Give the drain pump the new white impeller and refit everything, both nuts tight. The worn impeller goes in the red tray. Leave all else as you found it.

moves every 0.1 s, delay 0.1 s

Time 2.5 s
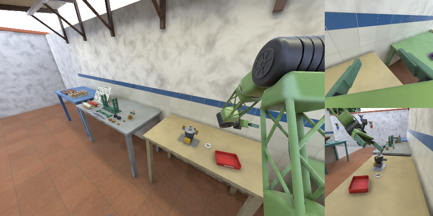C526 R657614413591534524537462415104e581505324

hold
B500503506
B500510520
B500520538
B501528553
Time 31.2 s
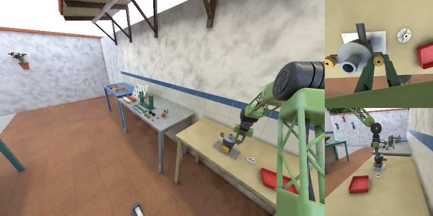C526 R648655411500600500578500437025e608519331

R501500500500500500509
hold
hold
R500500500500504500500
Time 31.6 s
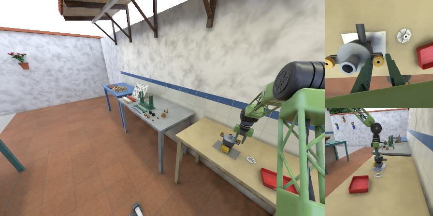C526 R649655411500600500578500437034e608519331

R500500500500519500500
R500500500500534500500
R500500500500541500500
R500500500500542500500
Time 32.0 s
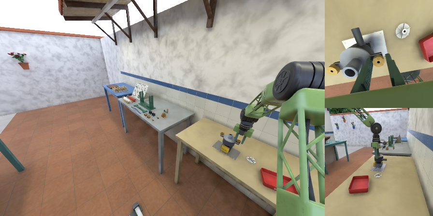C526 R649655411500600500559500419034e608519331

R499500500500542500500
R499500500500542500500
R500500500500541500500
R501500500500541500500
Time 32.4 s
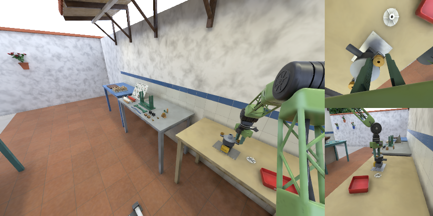C526 R648655411500600500501500400034e608519331

R500500500500542500500
R500500500500542500500
R500500500500542500500
R500500500500542500500
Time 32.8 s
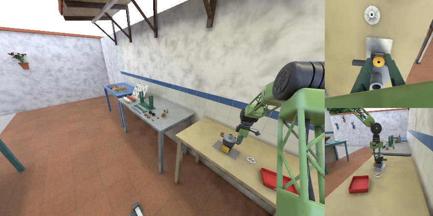C526 R648655411500600500443500418034e608519331

R500500500500542500500
R500500500500541500500
R500500500500541500500
R500500500500542500500
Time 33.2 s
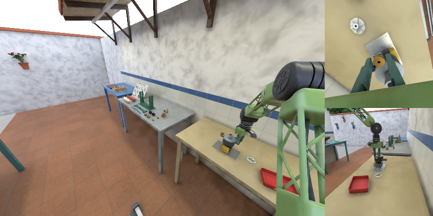C526 R648655411500600500406500466034e608519331

R500500501500542500500
R500500501500542500500
R500500500500542500500
R500500499500541500500
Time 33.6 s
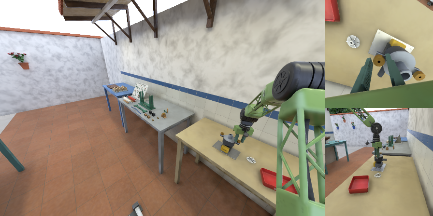C526 R648655412500600500404500527034e608519331

R500500500500541500500
R500500500501542500500
R500500500501542500500
R500500500500542500500
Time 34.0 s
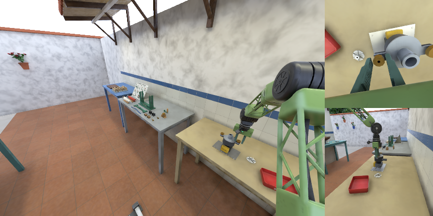C526 R648655411500600500437500577034e608519331

R500500500500542500500
R500500500500541500500
R500500500500541500500
R500501500500542500500
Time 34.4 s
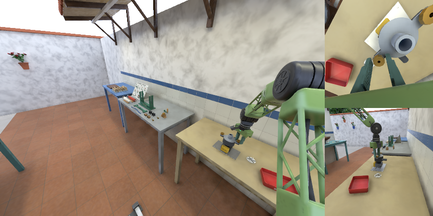C526 R648655411500600500493500600034e608519331

R500500500500542500500
R500499500500542500500
R500500500500542500500
R500500500500541500500
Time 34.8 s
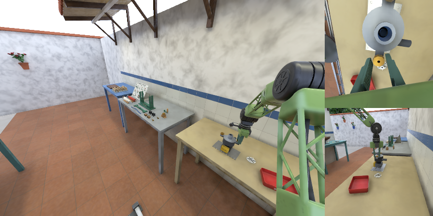C526 R648655412500600500552500585034e608519331

R500500500500541500500
R500500500500542500500
R500500500500539500500
R500500500500529500500
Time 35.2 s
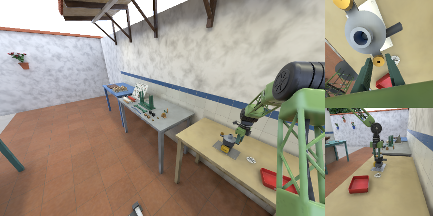C526 R648655411500600500592500540034e608519331

R500500500500518500500
R500500500500508500500
hold
hold
